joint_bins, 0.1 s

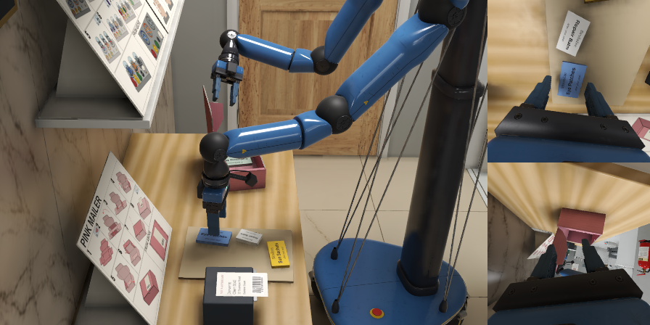R joints 20 19 86 57 -102 -108, 568 -195 143, 21 79 -57, -93 -3 -37, 50. L joints 12 42 49 0 -92 -32, 655 337 60, -1 0 -100, 34 94 -1, 65. Torso joints 715. Base. Camera 795 1629 1061, -13 -83 -53, -99 15 1

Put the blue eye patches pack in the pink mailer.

128 128 128 128 128 128 134 128 128 127 128 129 128 176 128 128 128 128
